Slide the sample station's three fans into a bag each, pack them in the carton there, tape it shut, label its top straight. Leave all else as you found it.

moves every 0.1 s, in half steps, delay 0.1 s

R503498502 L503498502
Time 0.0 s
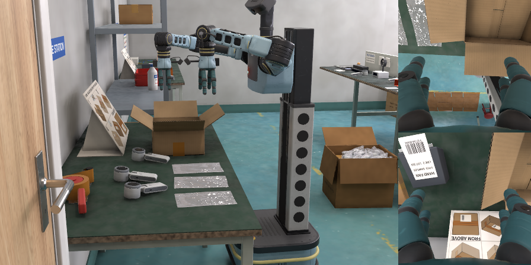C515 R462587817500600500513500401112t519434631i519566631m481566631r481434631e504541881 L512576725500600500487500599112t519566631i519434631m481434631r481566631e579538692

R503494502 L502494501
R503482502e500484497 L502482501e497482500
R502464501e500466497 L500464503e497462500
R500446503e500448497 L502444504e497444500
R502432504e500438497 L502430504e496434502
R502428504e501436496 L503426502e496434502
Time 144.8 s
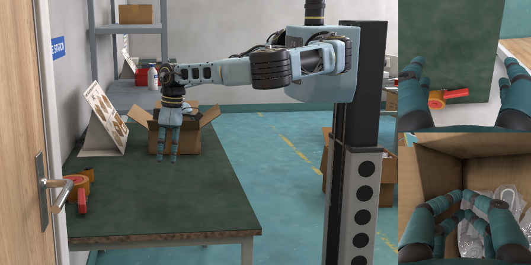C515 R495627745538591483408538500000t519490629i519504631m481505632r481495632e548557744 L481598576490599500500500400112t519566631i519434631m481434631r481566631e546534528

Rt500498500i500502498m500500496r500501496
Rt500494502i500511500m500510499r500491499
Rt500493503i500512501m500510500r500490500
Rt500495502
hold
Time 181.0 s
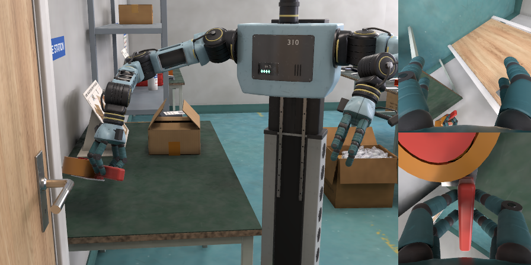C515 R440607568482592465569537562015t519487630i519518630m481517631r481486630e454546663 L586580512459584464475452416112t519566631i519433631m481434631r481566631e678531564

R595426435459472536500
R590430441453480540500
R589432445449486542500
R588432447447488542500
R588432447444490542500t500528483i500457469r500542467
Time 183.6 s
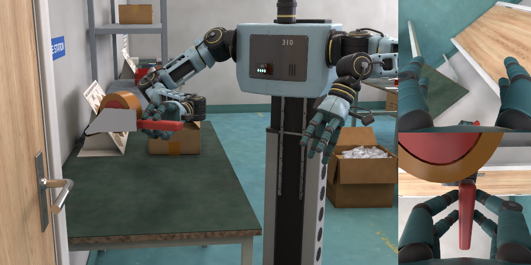C515 R468571557445500416501600500015t519487629i519518631m481517631r481486630e465566676 L566580519454584470464452420112t519566631i519433631m481434631r481566631e663531557

B480491433
B478490428
B477489424
B477489421
B476489418
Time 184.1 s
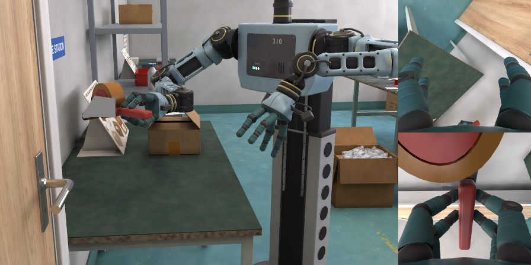C515 R449571602426500433500600500015t519487629i519518631m481517631r481486630e477566719 L533580540448584483444452432112t519566631i519433631m481434631r481566631e636531551

B475489417
R504496501 B475489416
B475489417
B475489418
B476490421
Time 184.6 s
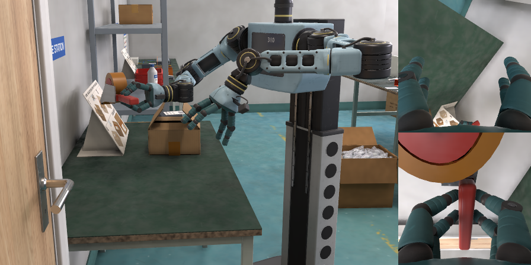C515 R442571659409500459500600500015t519487629i519518631m481517631r481486630e504566762 L503580574445584500426452453112t519566631i519433631m481434631r481566631e604531554

B478490425
B479491430
B481491435
B483492440
B485492447
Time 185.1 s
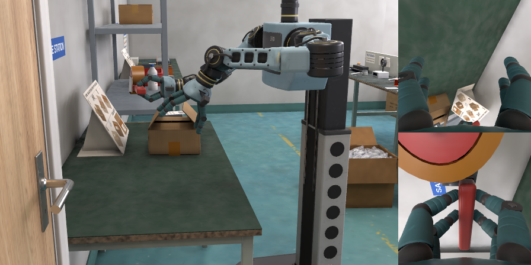C515 R450571708401500484500600500015t519487629i519518631m481517631r481486630e535566789 L487580610447584514416452474112t519566631i519433631m481434631r481566631e580531563

B486493455
B489495464
B492496472
B494497480
B497498489
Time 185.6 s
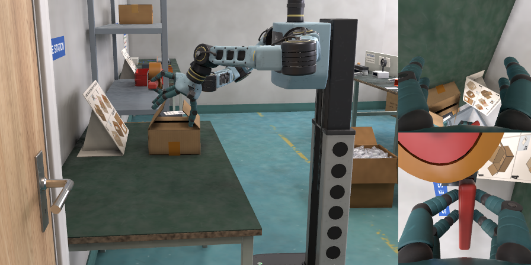C515 R459571733400500498500600500015t519487629i519518631m481517631r481486630e553566800 L482580630450584522414452486112t519566631i519433631m481434631r481566631e569531570

hold
hold
hold
hold
hold
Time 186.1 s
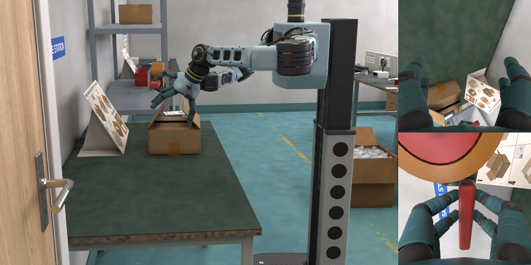C515 R460571734400500500500600500015t519487629i519518631m481517631r481486630e554566800 L482580632450584522413452487112t519566631i519433631m481434631r481566631e568531570

hold
Rt500526486i500456468m500456467r500542466
hold
hold
R515492552479500501500 L500496533502502494500
R526486602454500500500 L498492567503504487500
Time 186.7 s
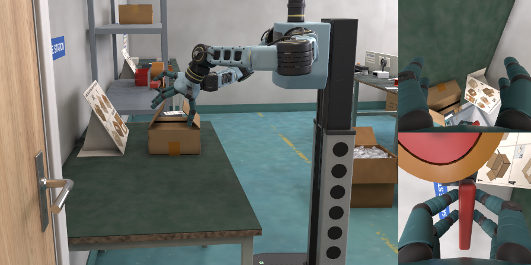C515 R460571735400500500500600498015t519487630i519518630m481517631r481486630e555566801 L482580632451584523413452487112t519566631i519433631m481434631r481566631e567531570

R537482647436500500500 L496488596504506482500
R540480662429500500500 L493486609505506481500
R542478666426500500500 L493486612505506481500
R542476663426500500500 L493488609505506481500
R540476662426498500500 L494490607505506481500
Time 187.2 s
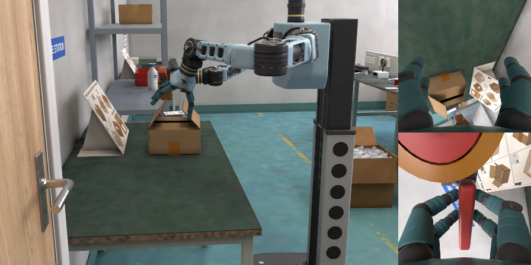C515 R468568766400500499500587451015t519487630i519518630m481517631r481486630e575548819 L480578653463589527407464489112t519566631i519433631m481434631r481566631e550533579

R537476659426498500500 L494490607505506481500e415496568
R532478643426500500500 L494490607505506481500e421492570
R525482619424500499500 L492488606505506481500
R519484599424502499500 L492490606506508479500
R515486588424502499500 L492488606508508481500
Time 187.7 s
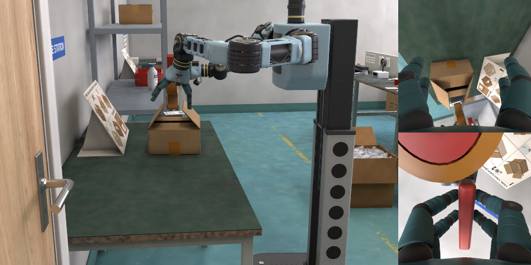C515 R474565795400500499501547412015t519487630i519518630m481517631r481486630e587524822 L478577676479593531402480493112t519566631i519433631m481434631r481566631e534532594

R513490584424502499500 L492488606506508482500
R511492583424500499500 L494488605506506482500
R510500587424500499500 L495490606506506482500
R509508591424500499500 L495494606505506481500
R509520599423502498500 L495500606506506482500e467500604
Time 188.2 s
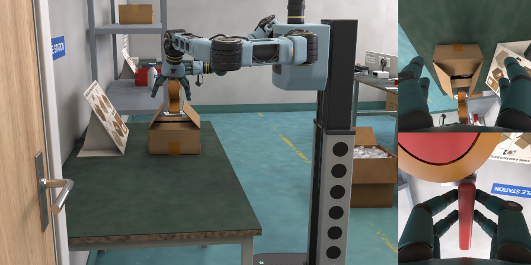C515 R475565810400500499501501400015t519487630i519518630m481517631r481486630e591519822 L477575696492593535400492497112t519566631i519433631m481434631r481566631e523532612

R508530603423502498500 L495506606505504484500
R507540600424502499500 L497516604
R506552589430500498500 L498526603504502495500
R505562568444500499500 L500534600
R504572544460500499500 L501540598
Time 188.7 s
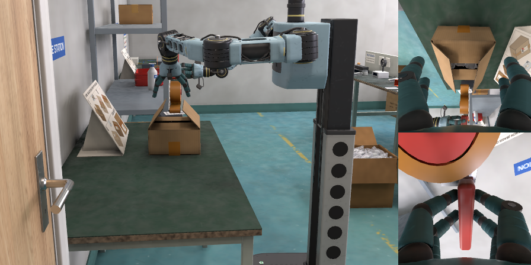C515 R476574829400500499501454411015t519487630i519518630m481517631r481486630e588523822 L476579717500593537400501499112t519566631i519433631m481434631r481566631e520533633

R504578524473502499500 L501544595
R504578511480502499500 L500544590
R503558505 L503532564
L503518535
hold
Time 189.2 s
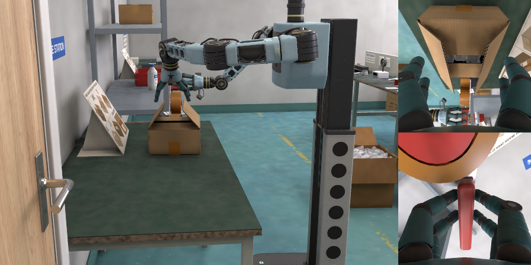C515 R476587833400500499501443418015t519487630i519517630m481517631r481486630e584533823 L476586733500593537400501499112t519566631i519433631m481434631r481566631e521536650

R504498495497500500500
hold
hold
hold
R502496497497500500500
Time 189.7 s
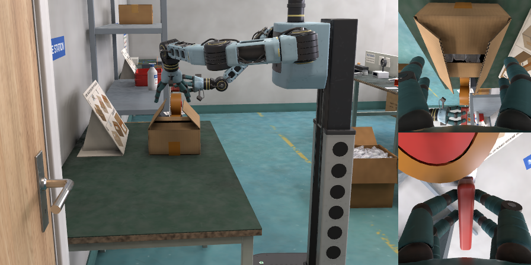C515 R476588833400500499501442419015t519487630i519517630m481517631r481486630e584533822 L476586734500593537400500499112t519566631i519433631m481434631r481566631e521536650

hold
L503498492
hold
L503498492
L504498495
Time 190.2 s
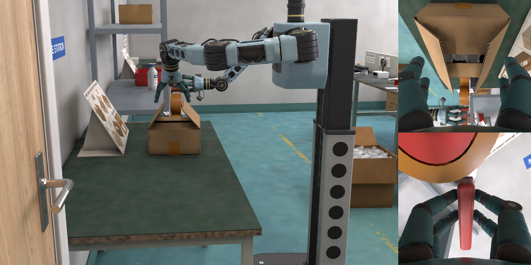C515 R476588833400500499501441419015t519487630i519517630m481517631r481486630e584533822 L476586733500593538400500499112t519566631i519433631m481434631r481566631e521537649

hold
hold
R504506498 L503522502t500490500i500512501m500512501r500490500
R505518497 L504546508t500488500i500513501m500513501r500488500e507514521
R505526497 L503562512t500489500i500512500m500512500r500489500
R505526497 L503564512500502500500t500489499i500510499m500510499r500490499
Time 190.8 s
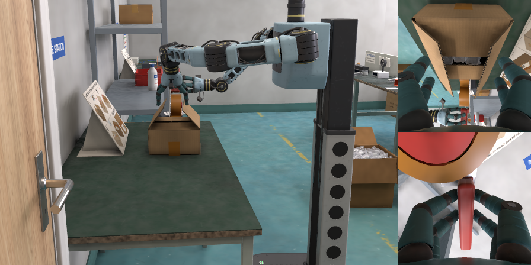C515 R476591833400500499501441419015t519487630i519517630m481517631r481486630e584535822 L476593735500593537400500499091t519553631i519446632m481446632r481554632e522538651

R504520495 L503560510t500490499i500510499m500510499r500489499
R505516494 L503554505t500496501i500506501m500506501r500494501
R503512492 L503548502t500498501i500506501m500506501r500495501
R503508492 L503546500t500493500i500511500m500510500r500490500
R503504492498502499500 L503542500t500491500i500509500
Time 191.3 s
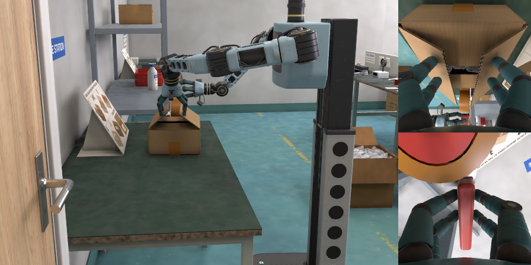C515 R476594832400500499501441419015t519487630i519517630m481517631r481486630e583538822 L476603736500593537400500500075t519546632i519455632m481456632r481544632e524543656

R503502492 L504540501
R503500490 L504536501t500496500i500507500m500505500r500494500
R504496485 L503536500t500497500i500507500m500505500r500495500
R503490477 L503532500t500497500i500507500m500506500r500494500
R503484467 L503530500t500497499i500507499m500506499r500494499
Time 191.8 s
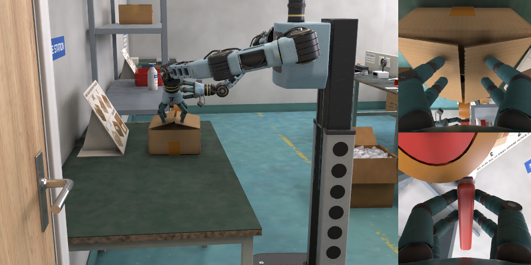C515 R477594830400500500500441419015t519486630i519517630m481517631r481486630e583537822 L476610736500593537400500500056t519537631i519464631m481467631r481533631e525546658

R501478457 L503526500t500498500i500505500r500497500
R500474452 L501522498t500501500i500501500m500498500r500502500
R501478460i500459470 Lt500503500i500498500m500494500r500506500
Lt500505500i500496500m500493500r500507500
Ri500462472 Li500495500m500493500r500507500
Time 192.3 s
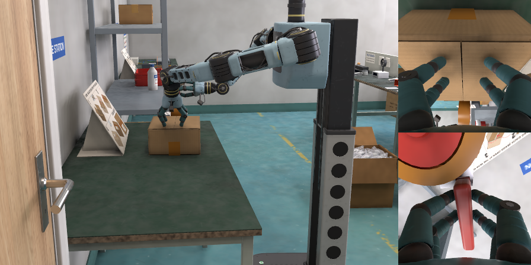C515 R477591824400501500499443418015t518483631i519514630m481517631r481486630e584534822 L476613737500593537400500500055t519537630i519465631m481465631r481536631e526548660

Lt500506501i500494501
L504506498i500493501m500496500r500504500
Lm500497500r500503500
R502496491 Lm500497500r500503500
R500488484 L502506497t500504500i500493500
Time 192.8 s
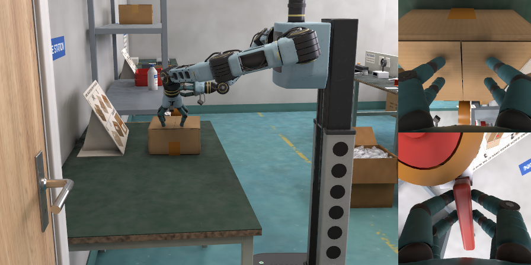C515 R477591824400500500500443418015t518483631i519514630m481517631r481486630e584534822 L476612737500593537400500500059t519539631i519464631m481459631r481541631e526548659

R500478477
R500468477
R501462483t501532483i499464473m499456467
R501458488 Lm500499500r500501500
R500454490i499465474m499456467r499541467
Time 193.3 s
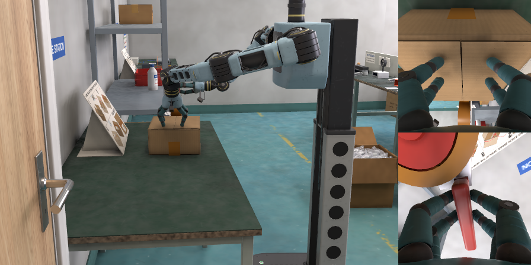C515 R477585821400501500499444417015t517482631i519513629m481518631r481487630e585530823 L476613737500593537400500500061t518539631i519462630m481458631r481543631e526548659

R501454493
R501456493
R501462493493498502500
R501468493496498502500t502532483i499465474m499456467r499541467
R499474494499498502500i499465475m499456467r499541467
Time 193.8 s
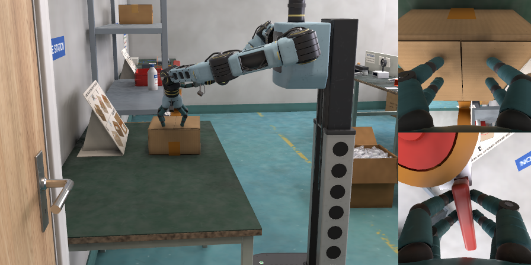C515 R477578821400500500500445417015t518482631i519513630m481518631r481487630e587525823 L476613737500593537400500500061t518540631i519462630m481457631r481543631e526548659

R499478494502498501500i499465474m499456467r499541467
R500480490510500500500i499464475m499456468r499541467
R501476483520500501500i499464474m499456468r499541467
R501468463530500501500i499463474m499456468r499542467
R502458440540500501500t501531483i499462473m499457468r499542466
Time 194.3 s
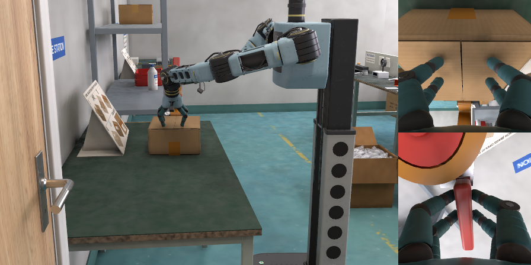C515 R477574819400500500500454411015t519484630i519515630m481517630r481486630e588522822 L476613737500593537400500500062t518540631i519462630m481457631r481543631e526548659

R501454414548500500500i499461472m499457468r499542466
R502452397553498501500i499461472m499457468r499542466
R501460389556498501500i499460472m499457468r499542466
R502470384556498501500i499461472m499457468r499542466
R503478380556498501500t500529484i499461472m499456468r499542466
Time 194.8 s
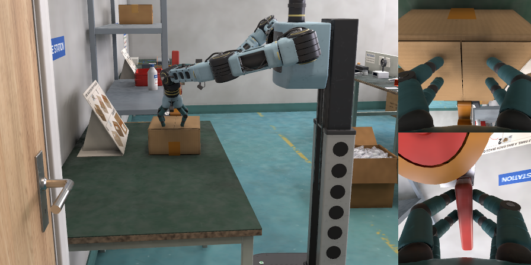C515 R477566801400500500500488401015t519484630i519515630m481517630r481486630e589520822 L476613737500593537400500500062t518540631i519462630m481457631r481543631e526548660

R503484377553500501500i499461472m499456467r499542466
R502490374553498501500i499461472m499456467r499542466
R502496372551498500500t501530484i499462473m499456468r499542467
R502506369548498500500i499462473m499456467r499541466
R502516369544500499500i498462473m499456467r499541466
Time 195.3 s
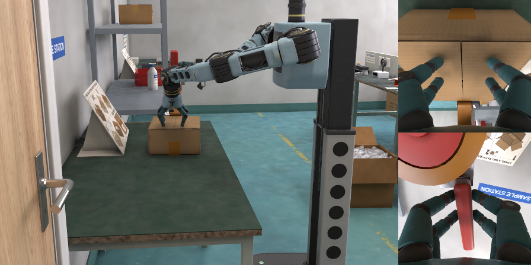C515 R477564777400500500500526404015t519484630i519515630m481517630r481486630e584531823 L476613737500593537400500500062t518540631i519461630m481457631r481543631e526548660

R502524379543500501500i498461473m499456468r499542466e448612479
R502526392538500500500i498461473m499456468r499542466
R502520410526498500500i498462473m499456468r499542466
R501512427510498500500i498462473m499456467r499542466
R501504444497498500500i498462473m499456467r499542466
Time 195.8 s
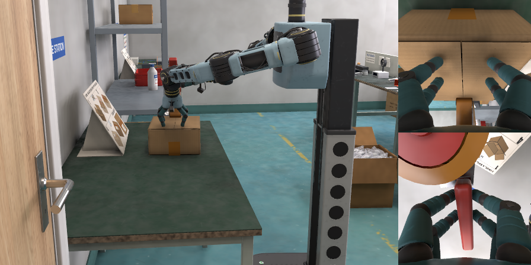C515 R477568757400500500500549413015t519484630i519515630m481517630r481486630e574550818 L476613737500593537400500500063t518540631i519461630m481457631r481543631e526548660

R500500454492500501500i498461473m499456468r499542466
R500496464488500499500i498462473m499456468r499542466
R500494474488500499500i498462473m499456468r499542466
R500494484i498462473m498456468r499542466
Rt501530483i498461473m498456467r499542466
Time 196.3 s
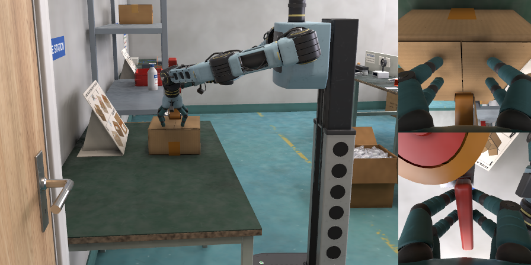C515 R477567751400500500500545411015t519484630i519515630m481517630r481486630e571555815 L476613737500593537400500500063t518540631i519461630m481457631r481543631e526548660

Ri498461473m498456468r499542466
Ri498461473m498456468r499542466
Ri498461473m498456468r499542466
Ri498461473m498456468r499542466
R501502496i498461473m498456468r499542466 L502498494t500503500i500496501
R501504486502500501500i498461473m498456468r499542466 L507462475t500505500i500494501m500498500r500502500
R501506476504500501500i498461473m498456468r499542466 L513418454t500507500i500491500m500495500r500505500e468466408
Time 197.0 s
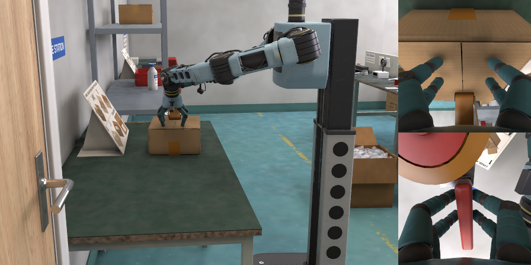C515 R477567750400500500500545411015t519484630i519515630m481517630r481486630e571556815 L476611735500593537400500500070t518544631i519457631m481456631r481544631e526548658

R503508464507500501500t500530484i498461473m498456468r499542466 L517376437504500501500t500507500i500492500m500493500r500507500e460448387
R504510457507500501500i498462473m498456467r499542466 L517352430506500499500i500494500e470438387
R503512454507500501500i498462473m498456467r499542466 L517338427508500499500e480436393
R503512451507500501500i498462473m498456467r499542466 L516324428512500497500e490434400
R503514448508500499500i498462473m498456467r498542466 L515314430515502497500e497434411
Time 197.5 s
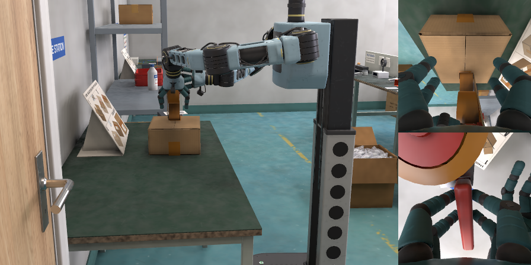C515 R477569743400500500500551414015t518484631i519515630m481517631r481486630e567562810 L479585724499591541400499499083t518550631i519451631m481450631r481550631e520536636

R502514443510500500500i498462473m498456467r498542466 L513310432517502498500e504434421
R502516436510500500500i498462474m498456467r498542466 L514314434517502498500e508436432
R503516428510500500500i498462474m498456467r498541466 L513322439517502498500
R504516424510500500500i498462474m498456467r498541466 L511342447517502498500
R503516418510498500500i498462474m498456467r498541466 L509366459516502500500
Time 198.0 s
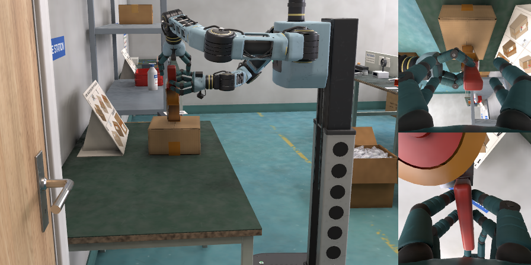C515 R477571731400500500500559419015t518484631i519515630m481518631r481487630e561570801 L480550712499586551400500499083t518550631i519450631m481450631r481550631e521525622

R503516416510498500500i498462474m498456467r498541467 L507398472514500498500
R501518412510500500500i498462474m498456467r498541467 L507428488511500499500
R502518410510500500500i498462474m498456467r498541467 L505454504
R505518407511500499500i498463474m498456467r498541467e462538419 L504472521504500501500
R504518408511498499500t502531483i498463474m498456467r498541467 L503484535501500506500e497482526
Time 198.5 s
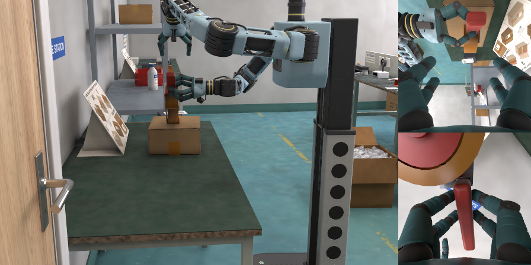C515 R477575714400500500500567426015t518484631i519515630m481518631r481487630e555578787 L481535710500582557400500499083t518550631i519450631m481450631r481550631e521521621

R504520411510498500500i498463474m498456467r498541467 L503496551496500512500
R503520413508498499500i498463474m498455467r498541467 L504512575492500519500
R505522417508500499500t501531483i498463474m498455467r498541467 L507530595489498524500
R505522423508500499500i498463475m498455467r498541467 L507548610486498530500
R505524430510500500500i498463475m498455467r498541467 L509562611485498532500
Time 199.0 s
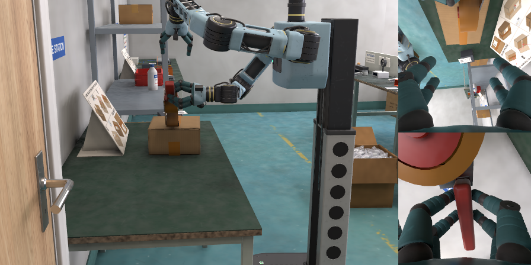C515 R477579696400500500500576435015t519483631i519515630m481518631r481487630e550583771 L481539726488585551401487499083t518550631i519450631m481450631r481550631e520517632

R502528436513498500500i498463475m498455467r498541467 L513576597484496533500
R503530438516498500500i498463475m498455467r498541467 L516588574480494535500e502500558
R503534444516498500500i498463475m498455467r498541467 L517606552477492535500e504502547
R503536448517500498500i498463475m498455467r498541467 L519626538473490537500
R502536458516500500500i498463475m498455467r498541467 L518646529473488537500
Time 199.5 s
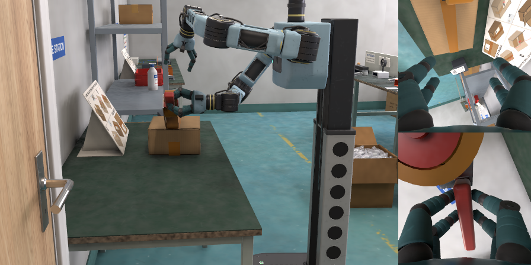C515 R477585686400500500500584445015t518483631i519514630m481518631r481487630e548584760 L483556739469587539406466499083t518550631i519450631m481450631r481550631e521518644

R502532466516500500500i498463475m498455467r498540468 L517658524470486538500
R504530472511498499500i498463475m498455467r498540468 L516662518470486538500
R503526477508498499500i498463475m498455467r498540468 L513656513471488536500
R502526481508500499500i498463475m498455467r498541467 L509648507479492527500
R501526486508500499500i498463475m498455467r498541467 L508638503e514556544
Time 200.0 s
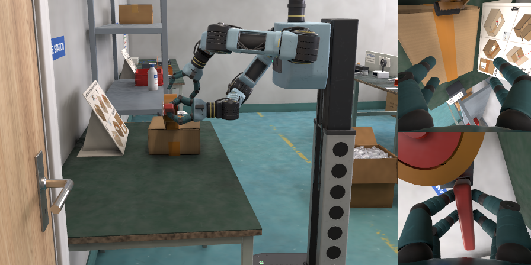C515 R477591679400500500500590457015t519484631i519515630m481518631r481487630e547584754 L485590742445582518417444500083t518550631i519450631m481450631r481550631e523526657

R500524490508500499500i498462475m498455467r498541467 L506620502
R501522493508500499500i498463475m498455467r498541467 L504600501
R502520494510500500500i498463475m498455467r498541467 L504572501
R502516497510500500500i498463474m498455467r498541467 L503550500
R502512501i498462474m498455467r498541467
